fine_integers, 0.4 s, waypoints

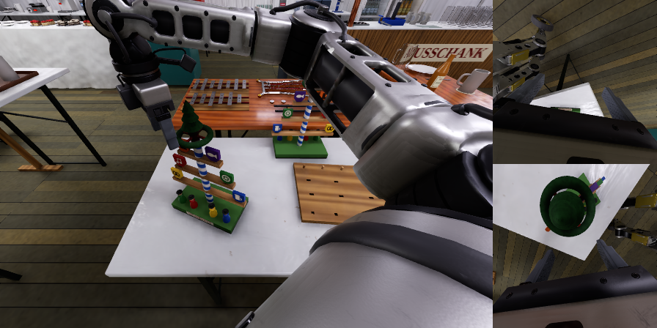R 482 -110 353, 0 0 -100, -100 -3 0, 80. L 301 356 254, 7 -25 -97, 97 26 0, 110. Base. Head -38 45. Camera 104 -50 594, 56 -43 -71, -61 -79 0
48197,-11050,35268,22529,-21846,-46,8027,30144,35597,25357,17759,23210,-2309,11000,0,0,0,-6583,7866

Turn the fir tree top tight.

47333,-4792,35828,26443,-17003,-34,8028,30135,35590,25364,17758,23206,-2314,11000,-1,-6,-3,-6586,7866
